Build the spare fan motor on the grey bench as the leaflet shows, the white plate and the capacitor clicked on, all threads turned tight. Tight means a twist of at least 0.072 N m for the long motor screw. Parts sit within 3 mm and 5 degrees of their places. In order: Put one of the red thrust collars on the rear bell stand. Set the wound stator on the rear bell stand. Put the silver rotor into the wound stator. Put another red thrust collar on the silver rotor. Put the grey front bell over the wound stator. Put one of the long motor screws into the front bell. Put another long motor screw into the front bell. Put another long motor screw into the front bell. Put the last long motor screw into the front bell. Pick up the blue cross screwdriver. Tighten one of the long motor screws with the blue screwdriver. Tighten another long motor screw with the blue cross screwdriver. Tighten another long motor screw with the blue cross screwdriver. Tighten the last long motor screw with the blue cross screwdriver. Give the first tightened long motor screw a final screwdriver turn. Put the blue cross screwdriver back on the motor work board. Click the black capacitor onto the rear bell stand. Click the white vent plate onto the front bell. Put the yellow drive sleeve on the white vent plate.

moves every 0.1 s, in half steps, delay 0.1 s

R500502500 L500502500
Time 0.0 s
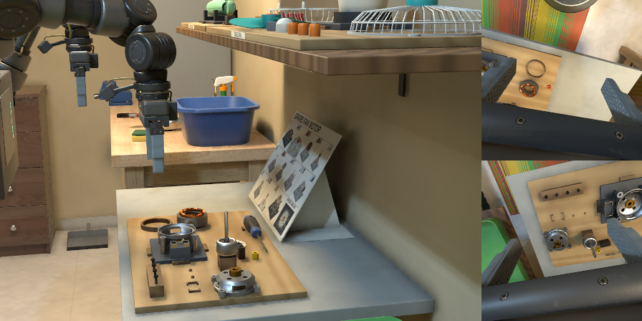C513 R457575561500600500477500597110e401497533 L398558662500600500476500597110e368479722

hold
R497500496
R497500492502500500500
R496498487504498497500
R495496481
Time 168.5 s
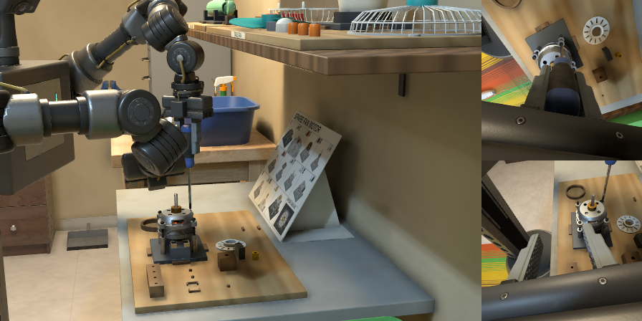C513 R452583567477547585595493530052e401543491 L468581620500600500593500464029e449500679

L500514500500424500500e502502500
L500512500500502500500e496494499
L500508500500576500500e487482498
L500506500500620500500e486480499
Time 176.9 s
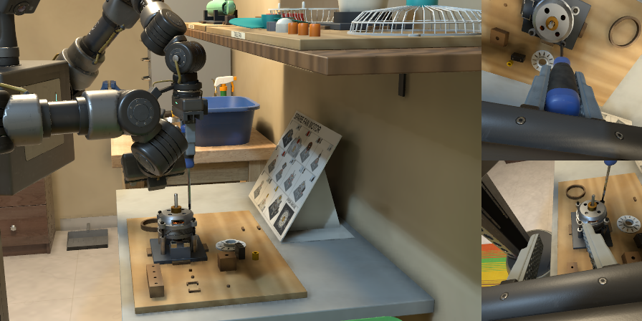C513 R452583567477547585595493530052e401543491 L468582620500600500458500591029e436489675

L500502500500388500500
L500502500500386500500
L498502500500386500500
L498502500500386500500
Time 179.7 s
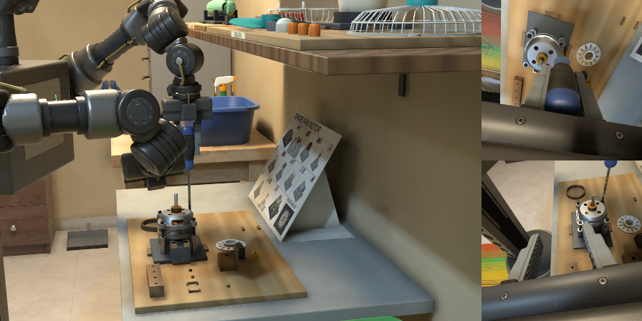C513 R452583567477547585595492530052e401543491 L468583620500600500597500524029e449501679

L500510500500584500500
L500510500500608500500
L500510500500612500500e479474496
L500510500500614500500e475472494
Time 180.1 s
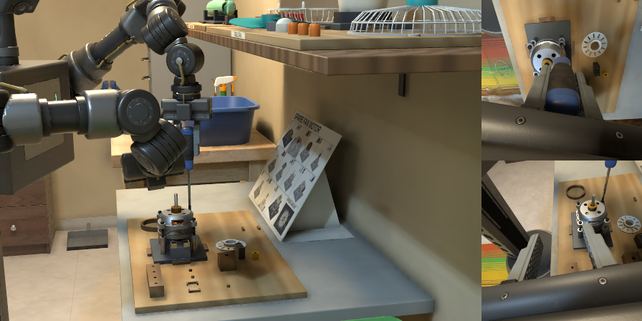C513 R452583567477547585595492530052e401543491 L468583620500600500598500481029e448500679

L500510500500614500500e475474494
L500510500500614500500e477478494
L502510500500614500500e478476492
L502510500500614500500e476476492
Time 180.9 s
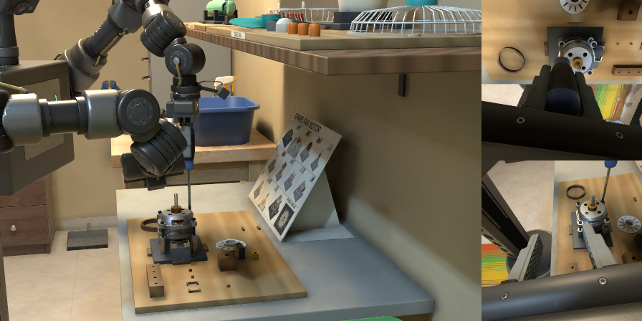C513 R452583567477547585595492530052e401543491 L468583620500600500488500401029e439491676

L502510500498610500500e489492498
L502510500498596500500e499498504
L502510500498582500500e499498504
L502510500498572498500e498496502
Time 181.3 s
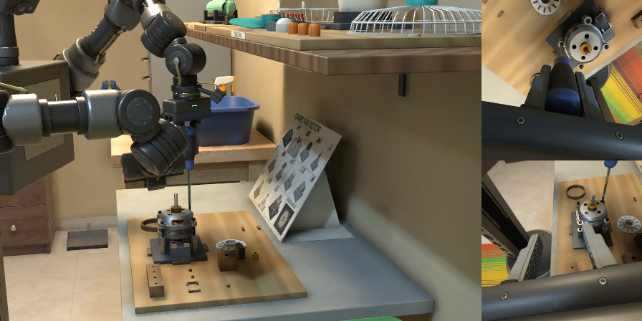C513 R452583567477547585595492530052e401543491 L468583621500600500426500432029e437490675

L502510500498568500500e501498504
L502510498498568500500e500498502
L502510498498568500500e496496501
L500510498498568498500e501498504
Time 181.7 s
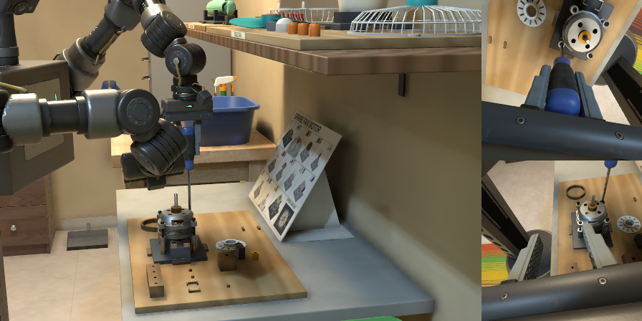C513 R452583567477547585595492530052e401543491 L468583621500600501404500473029e437490674

L500510498498568498500e501498506
L502510498498568500500e503500508
L502510500498568502500e503502506
L502510498498568500500e499498504
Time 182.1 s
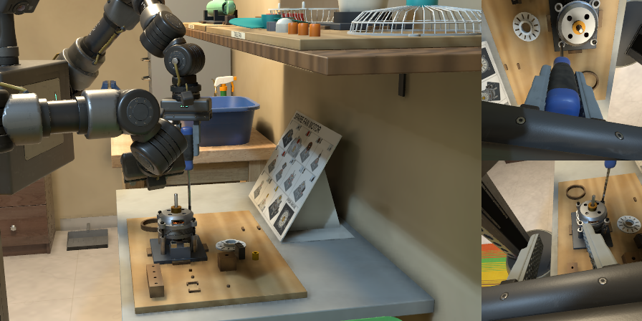C513 R452583567477547585595492530052e401543491 L468583621500600501401500517029e437489674

L500510498498566500500e499498504
L500510498498554500500e503500506
L500502500500492500500e496496501
Le494494501
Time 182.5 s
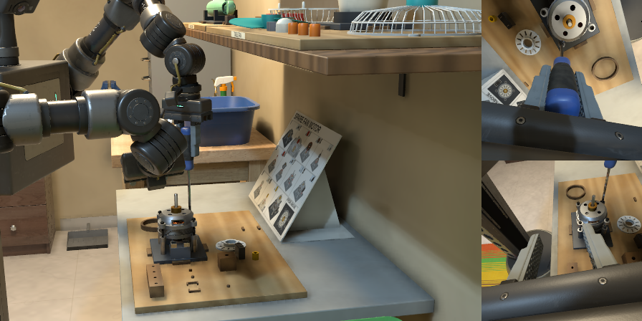C513 R452583567477547585595492530052e401543491 L468583621501600501416500554029e437490674

hold
hold
hold
L500484500
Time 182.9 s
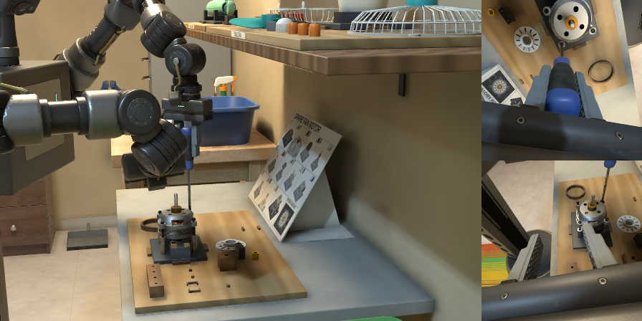C513 R452583567477547585595493530052e401543491 L468583621500600501410500544029e437489674

L500468500500492500500
L500470500500456500500
L500488500500416500500
L500502500500392500500
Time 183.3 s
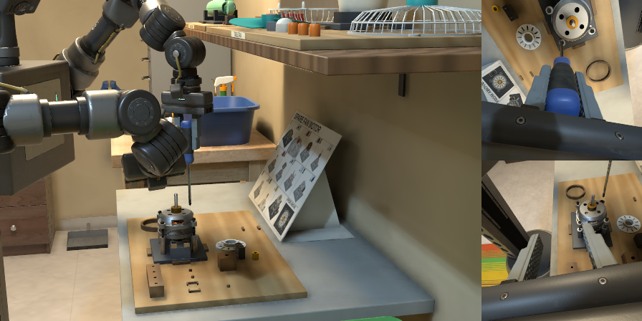C513 R452583567477547585595493530052e401543491 L468578620500600501406500534029e436488675

L502504502500386498500
L500504500500386498500
L498502500500386500500
L498502500500386500500
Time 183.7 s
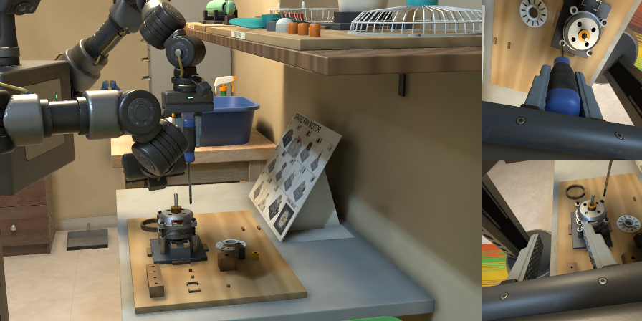C513 R452583567477547585595493530052e401543491 L468578620500600500408500461029e441492677

L498502502502386500500e513512502
L500502502502386498500
L500502500500386498500
L498502500500386498500
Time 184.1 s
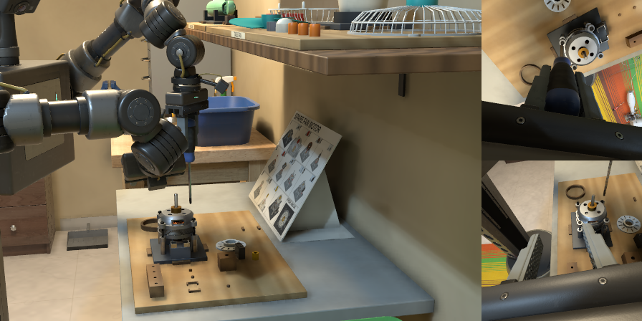C513 R452583567477547585595493530052e401543491 L468578621500600501461501408029e444496678

L500502500500386500500e502504500
L500502500500386500500e495496497
L500502500500386500500e491490497
L498502500500384500500e496496501
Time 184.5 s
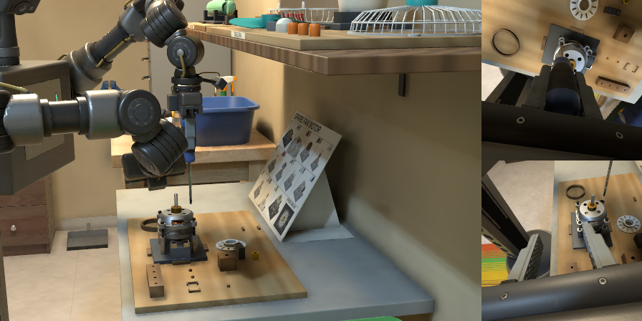C513 R452583567477547585595493530052e401543491 L468578620500600501537501407029e447498679

L498502502500386500500e496494501
L498502500500386498500e494492499
L498500500500392498500e494492499
L494500499500424500500
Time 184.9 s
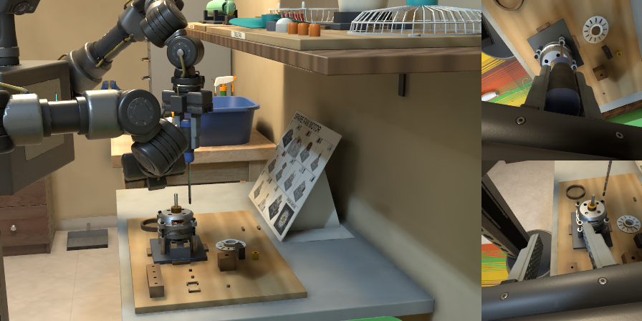C513 R452583567477547585595493530052e401543491 L468578621500600501592500460029e446498679

L486500499500460500500
L473502497500474500500
L460502493500472500500e490486500
L454502490500466500500e484480499
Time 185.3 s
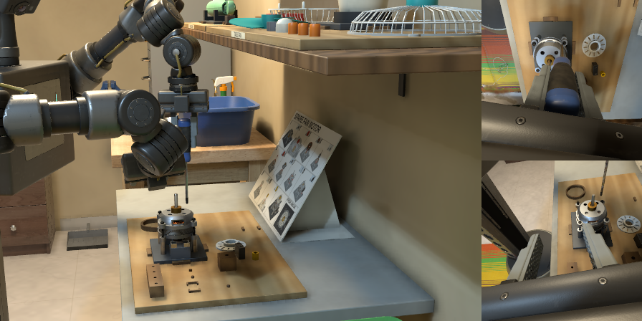C513 R452583567477547585595493530052e401543491 L466578620500600501600500498029e447498679

L450502491500464500500e485482497
L450502491500466500500
L454502492500468500500
L464502494500476502500
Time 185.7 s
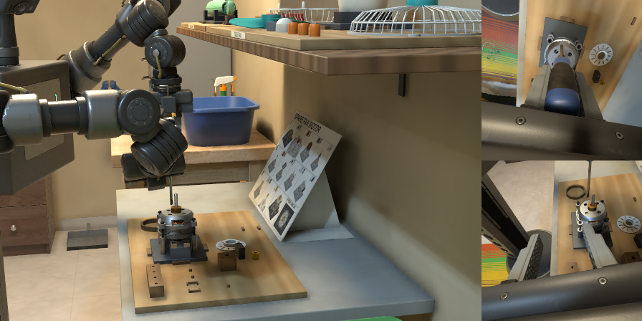C513 R452583567477547585595492530052e401543491 L456578618501600501598499521029e445496679

L477502496500482502500
L487502498
hold
hold
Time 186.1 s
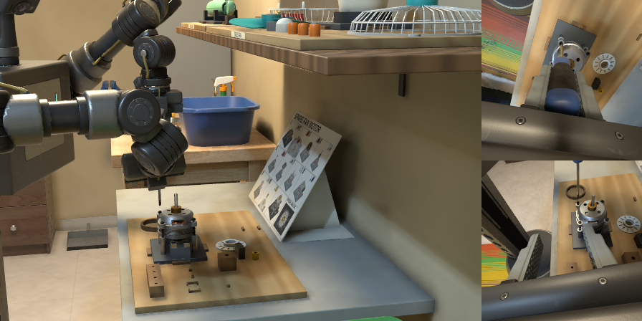C513 R452583567477547585595493530052e401543491 L451578617500600501594500534029e445497678

hold
L500510500498500498500
L500520500
L500524502
L500522502500508500500
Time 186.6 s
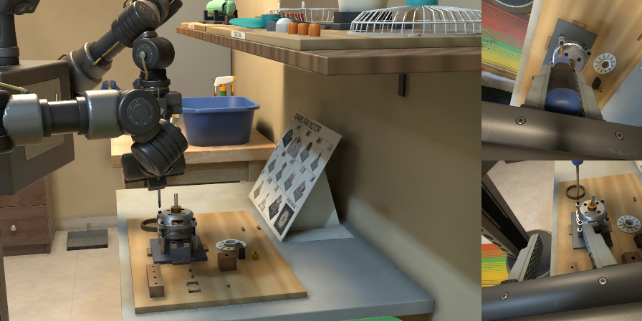C513 R452583567477547585595493530052e401543491 L451580617500600500594500534029e446498678

L500512500500548500500
L500508502500592500500e482478499
L500506502500620500500
L500506500500624498500
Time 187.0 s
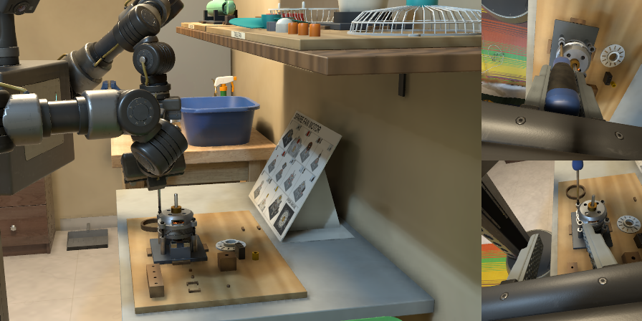C513 R452583567477547585595492530052e401543491 L451582617500600500600500505029e446498678

L500506500502598498500
L500506500502568498500
L502506502500548500500
L502506502500544500500
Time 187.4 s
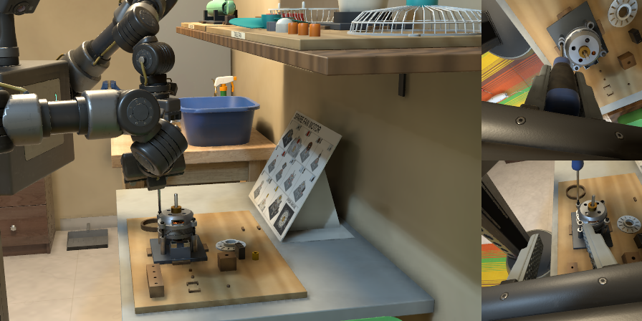C513 R452583567477547585595492530052e401543491 L451582617500600500581500442029e443495678

L502506502500542498500e486484499
L500506500500542498500
L500506500502542498500
L502506500502544498500
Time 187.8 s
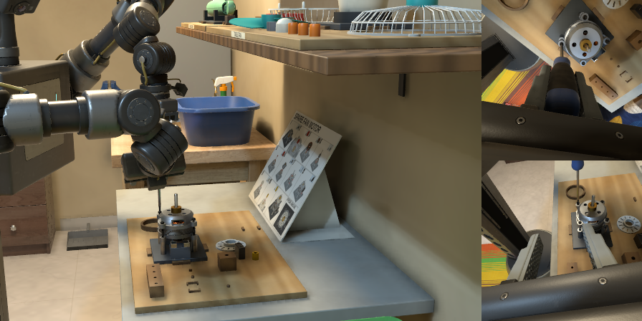C513 R452583567477547585595492530052e401543491 L451582617500600500561500421029e442493678

L502506502500544500500
L502506502500542500500
L502506502500542498500
L500506500500548498500
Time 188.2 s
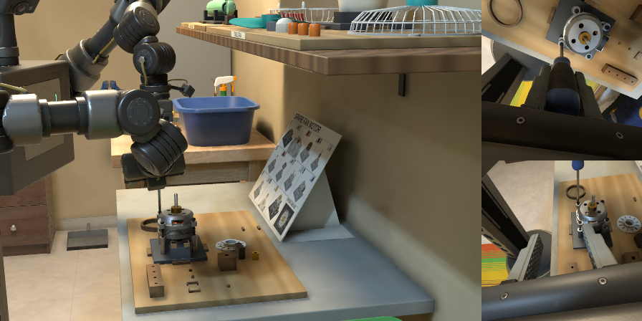C513 R452583567477547585595492530052e401543491 L451582617499600500536500407029e441492677

L500506500500576498500e477478494
L502506500502606498500
L500502500500496500500
hold
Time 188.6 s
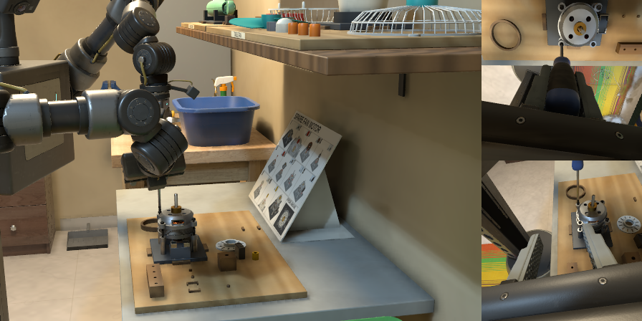C513 R452583567477547585595493530052e401543491 L451582617499600500488500401029e438489676

hold
hold
hold
L500506500
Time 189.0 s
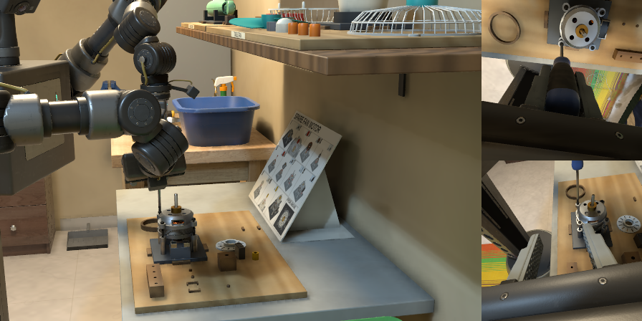C513 R452583567477547585595493530052e401543491 L451582617499600500509500400029e439490677

L500508500500504500500
L500510500500526500500
L500510500500550500500
L500510500500564500500
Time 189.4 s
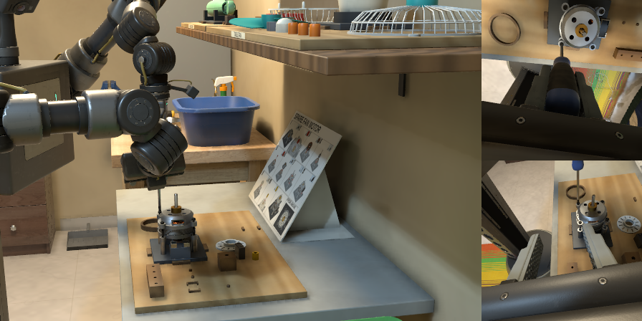C513 R452583567477547585595492530052e401543491 L451582617499600500504500400029e439490677

L500510500500566500500
L500510500498566500500
L500510500498568500500e481486497
L502510500498570500500
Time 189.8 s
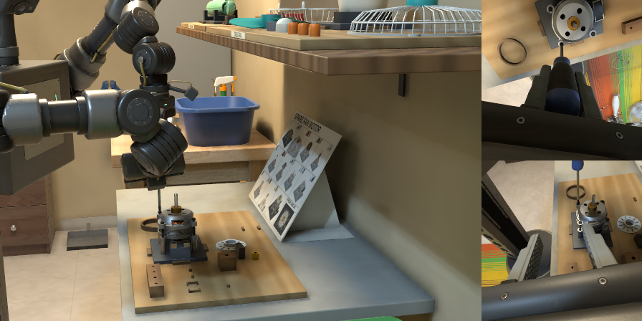C513 R452583567477547585595492530052e401543491 L451582617500600500462500408029e437489676

L500510500498568500500
L500510498500568500500
L500510498500568500500
L500510500498568500500
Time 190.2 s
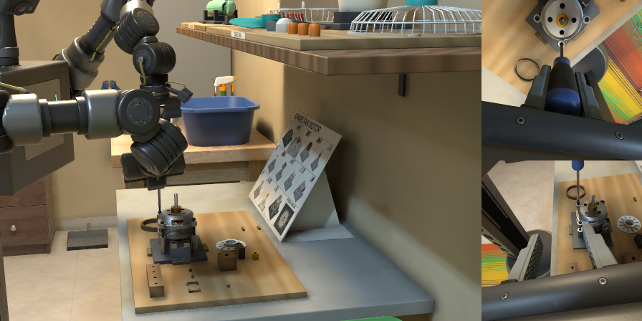C513 R452583567477547585595492530052e401543491 L451582617499600500425500434029e434486675

L500508500498564500500
L500508500498544500500
hold
hold
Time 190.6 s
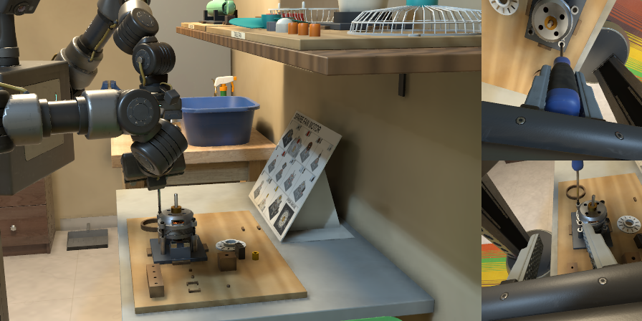C513 R452583567477547585595492530052e401543491 L451582617500600501405500468029e432485674

hold
L500500498498482500500
L500492498498458500500e497494509
L500492498498422500500e506498511
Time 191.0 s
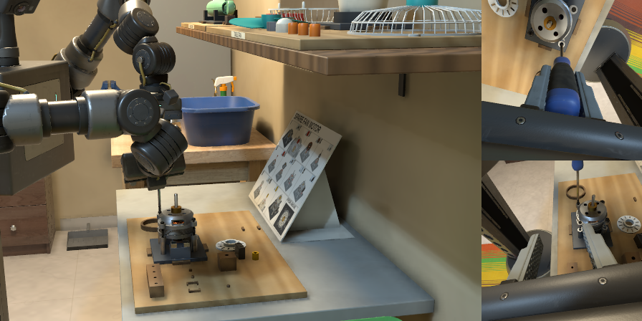C513 R452583567477547585595493530052e401543491 L451582617500600501406500466029e432485674

L500494498498394500500e515506514
L498500500500380500500
L500502502502376500500
L500502502502374500500
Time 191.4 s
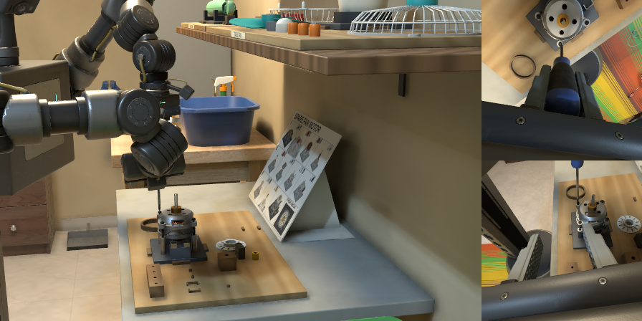C513 R452583567477547585595493530052e401543491 L451581617499600499444499417029e435487676

L500502500502374500500e519514507
L500502500500376500500
L500502500500374500500e515514505
L500502500500376502500
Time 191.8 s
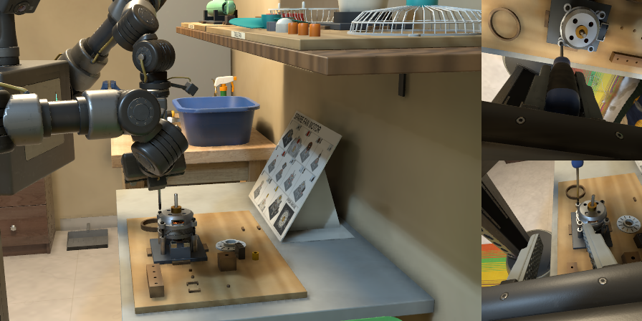C513 R452583567477547585595492530052e401543491 L451581617500600500526500403029e440491677

L498502500500376502500
L498502500502374500500e515516503
L500504502502374500500
L500502500502376500500e513514502
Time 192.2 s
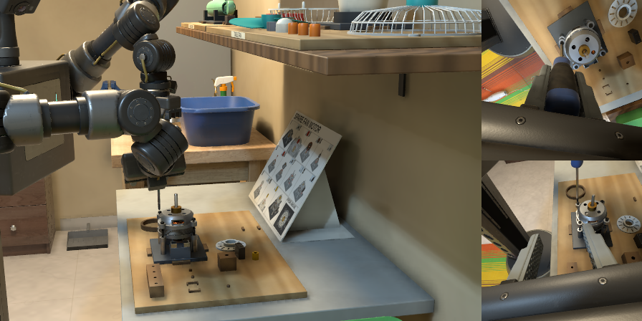C513 R452583567477547585595493530052e401543491 L451581617500600500590500456029e444496678

L500504500500380502500
L500508500500404500500
L500516502500440500500
L498512500500510500500e496494501
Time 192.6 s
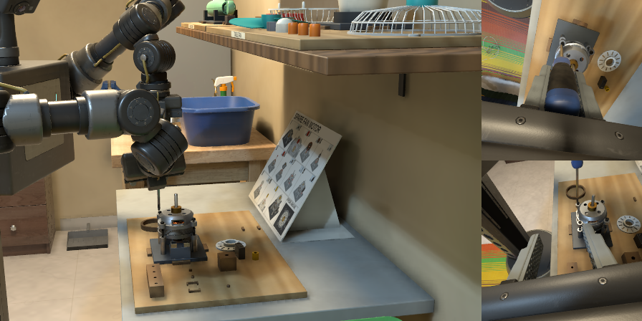C513 R452583567477547585595493530052e401543491 L451581617499600500595501533029e448500678

L498508500500576500500e486480500
L498506500500614500500e480474500
L498506500500622500500
L498506500500622502500
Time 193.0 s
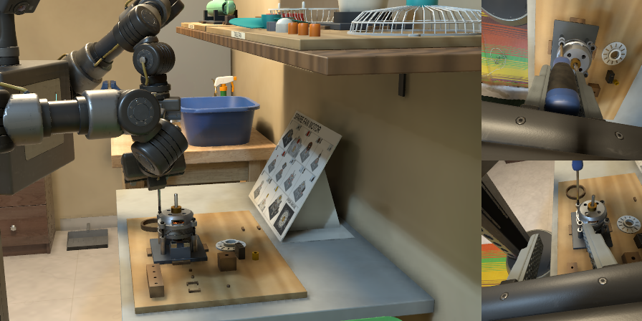C513 R452583567477547585595492530052e401543491 L451582617500600500600500500029e447498678

L500506500500622502500e477474498
L500506500498622500500
L498506500498624500500
L498506500498624500500e473472497
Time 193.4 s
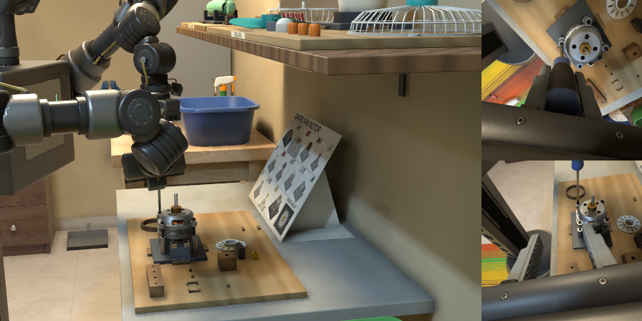C513 R452583567477547585595493530052e401543491 L451582617499600500569501427029e443494678

L500506500500622500500
L500506500500624500500
L500506500498624498500
L500506500498622500500
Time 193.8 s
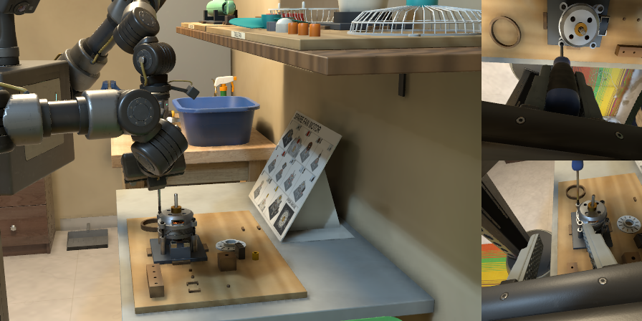C513 R452583567477547585595492530052e401543491 L451582617499600500492500400029e439490676

L500506498498622500500e473476495
L502504498498624500500
L500504498498624500500
L500504498498624500500
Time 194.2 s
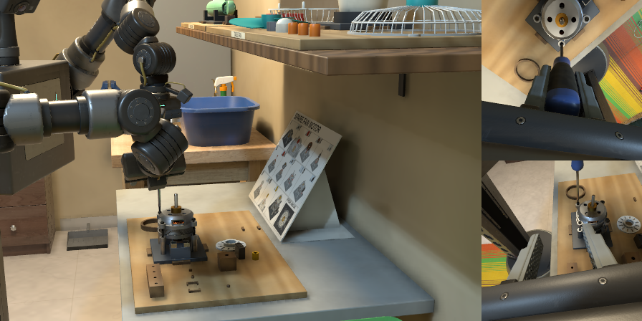C513 R452583567477547585595493530052e401543491 L451582617499600501421500438029e434486675

L500504498496624501500e468478493
L500504498496624501500e479484498
L498504498496624501500
L500504498498622500500e497496505
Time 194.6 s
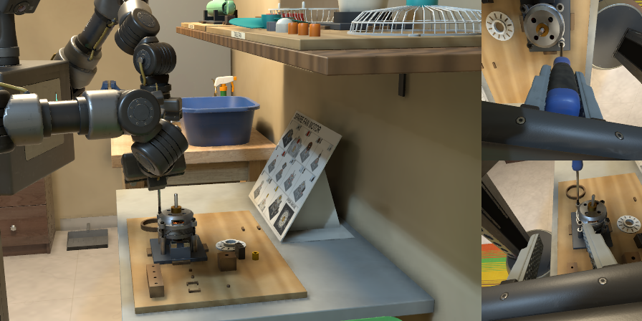C513 R452583567477547585595493530052e401543491 L451582617499600501401499517029e429483673

L500504498498622500500
L500504498498622502500e506502509
L500504498496622503500
L500504498496622503500
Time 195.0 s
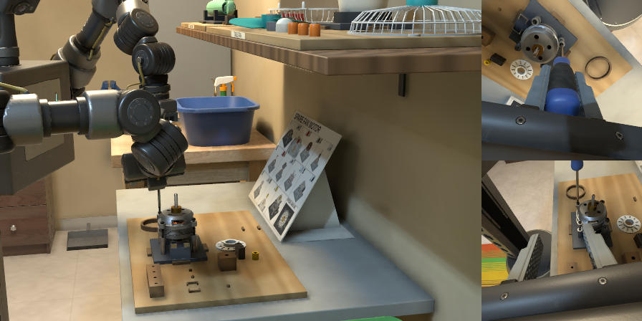C513 R452583567477547585595493530052e401543491 L451582617500600501446499584029e428483672

L500504498496614503500
L498504498498578500500
hold
hold
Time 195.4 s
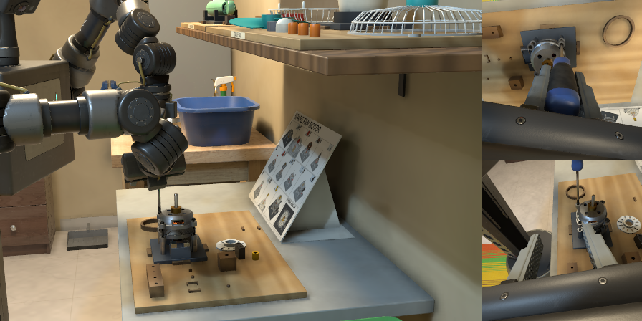C513 R452583567477547585595493530052e401543491 L451582617500600500515500599029e426482671

L500504500498500502500
hold
hold
L498498498498480500500
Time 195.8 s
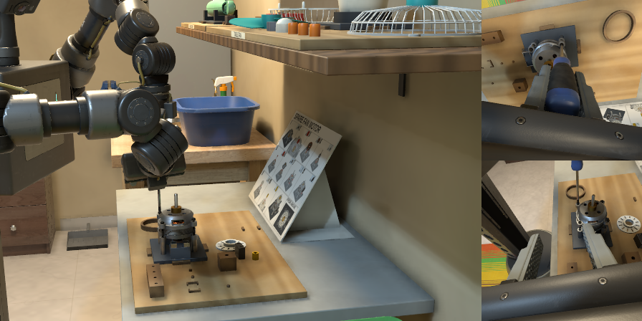C513 R452583567477547585595493530052e401543491 L451582617500600500519500598029e426482671

L498492498498456500500
L498492498498418502500
L500496500498388502500
L502500502500372500500
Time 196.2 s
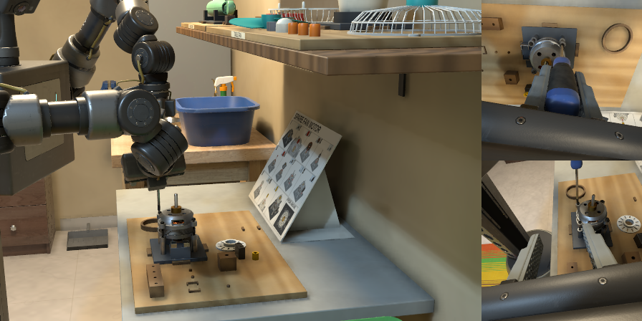C513 R452583567477547585595492530052e401543491 L450581617500600500490500600029e427482673

L502502502502368500500
L500502500502368500500e520512511
L498502500502370500500
L498502500500368500500
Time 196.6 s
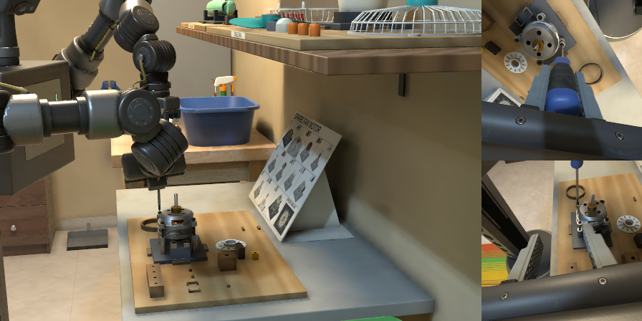C513 R452583567477547585595493530052e401543491 L451581617499600500417500556029e433486675

L500502500500368500500
L500502502500368500500e518514509
L500502502502368500500
L498502500502370500500
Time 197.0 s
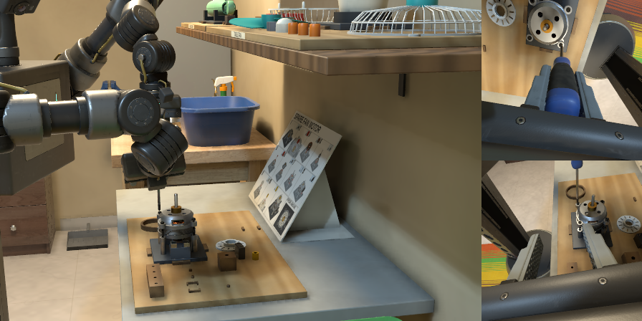C513 R452583567477547585595493530052e401543491 L451581617499600500405499470029e438490677

L498502500500368500500
L500502500500368500500e518516507
L500502502500368500500
L500502500502368500500
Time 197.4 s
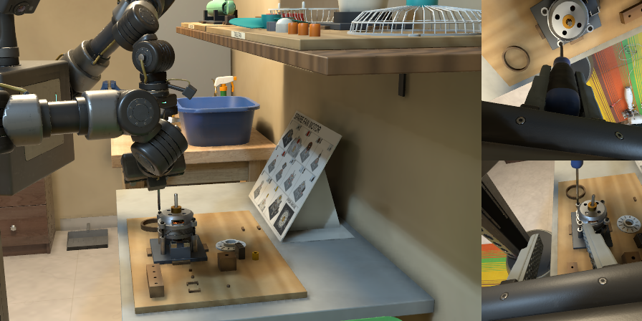C513 R452583567477547585595493530052e401543491 L451581617500600500463500407029e443494678

L498502500502366500500
L498502500500366502500e514516501
L500502500500370500500e501498504
L500502502500368500500e498496502
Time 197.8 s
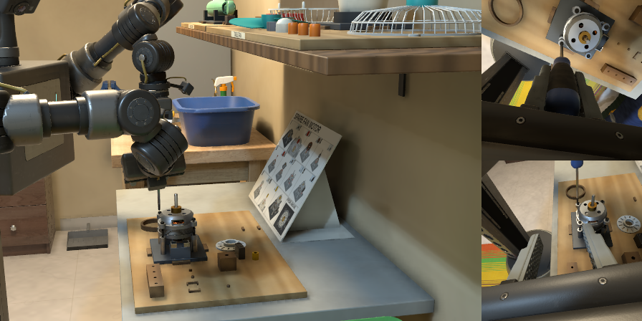C513 R452583567477547585595493530052e401543491 L450581617500600500550500413029e447499678

L498504500502372500500e496494501
L498508500500390502500e496496501
L500514500500424502500e498498500
L500512500500502500500
